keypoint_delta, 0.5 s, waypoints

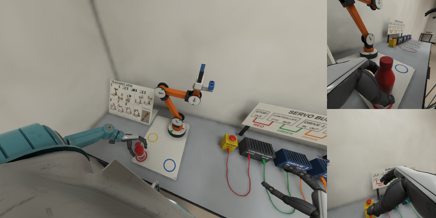R 374 410 98, -20 53 82, 83 -36 43, 76, tips 15 2 125, 21 92 126, 4 94 125. L -146 651 301, 42 73 -54, -78 -1 -63, 66, tips 15 -6 124, 21 -86 125, 4 -87 125. Base. Head 32 44. Camera 735, 0 70 71, 100 0 0

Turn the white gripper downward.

R417471587514525485485484509t500497499i500502499m500501500 L483438537498499496504500503t500500500i500498500m500497500 B500500500
